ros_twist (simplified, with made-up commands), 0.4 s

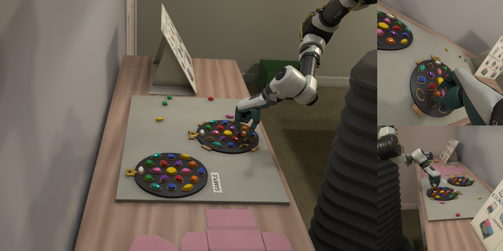R 126 -419 858, 1 -1 -100, 11 -99 1, 5, tips 15 33 125, 15 61 126, 7 44 69, -10 41 61, -21 39 55. Base. Camera 1217 31 1510, -75 -45 -49, -55 83 6

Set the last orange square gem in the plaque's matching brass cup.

twist: {linear: {x: -0.010, y: 0.018, z: -0.023}, angular: {x: 0.01, y: 0.01, z: -0.01}}
gripper: {position: 0.000}
thumb: {thumb_x: 0.000, thumb_y: 0.000, thumb_z: 0.000}
index: {index_x: 0.000, index_y: 0.000, index_z: 0.000}
middle: {middle_x: 0.000, middle_y: 0.000, middle_z: 0.000}
ring: {ring_x: 0.000, ring_y: 0.000, ring_z: 0.000}
little: {little_x: 0.000, little_y: 0.000, little_z: 0.000}
cmd_vel: {linear: {x: 0.000, y: 0.000}, angular: {z: 0.000}}
